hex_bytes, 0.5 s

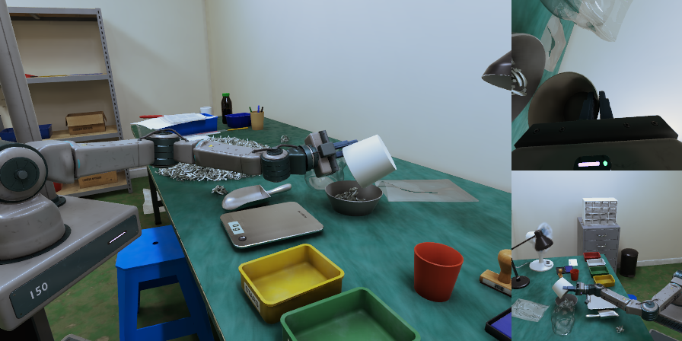R 253 224 824, 95 -10 29, -24 -84 49, 9. Camera 389, -1 32 95, 100 4 0

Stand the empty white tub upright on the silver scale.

83E8167A87667CA778FFC
